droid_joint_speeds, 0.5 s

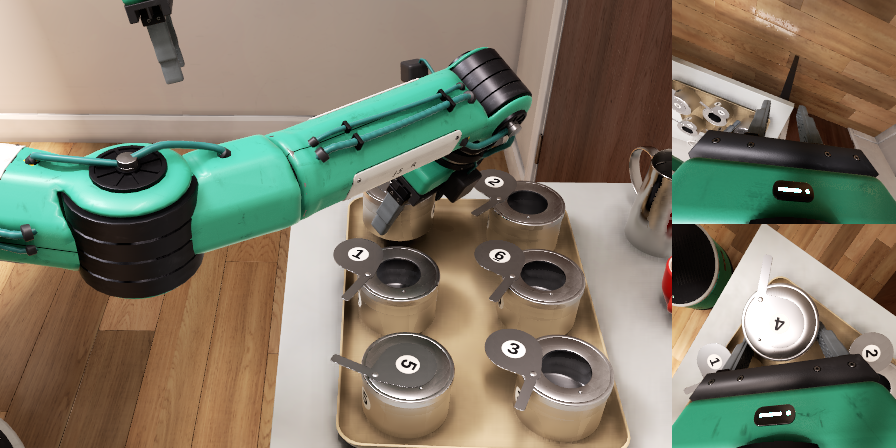R joints 86 57 -87 51 113 -91 84, 678 -549 63, 1 42 -91, 100 -1 1, 86. L joints 95 -17 -75 63 87 -91 45, 541 -286 201, 6 -21 -97, 58 80 -14, 39. Torso joints 519. Camera 74 -1050 663, 54 56 -63, 72 -69 0

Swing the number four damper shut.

[-0.03, -0.02, -0.09, -0.03, 0.06, 0.08, -0.05, 0.06, -0.04, 0.05, 0.02, 0.21, -0.13, 0.14, 1.02, 0.62, -0.003]
